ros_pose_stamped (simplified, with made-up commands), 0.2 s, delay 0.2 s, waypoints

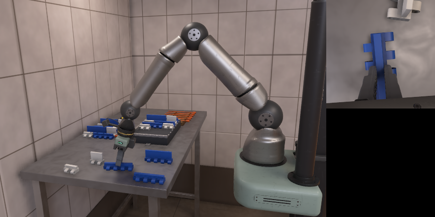R 590 66 31, 25 4 -97, 14 -99 -1, 11. Base. Camera 149 1017 507, 25 -94 -24, -97 -25 -2
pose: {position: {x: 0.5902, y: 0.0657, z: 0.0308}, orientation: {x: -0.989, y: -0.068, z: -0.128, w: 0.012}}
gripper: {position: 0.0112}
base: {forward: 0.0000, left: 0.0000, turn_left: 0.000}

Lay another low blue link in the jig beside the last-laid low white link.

pose: {position: {x: 0.5834, y: 0.0371, z: 0.0789}, orientation: {x: -0.989, y: -0.071, z: -0.130, w: 0.006}}
gripper: {position: 0.0000}
base: {forward: 0.0001, left: 0.0002, turn_left: 0.000}
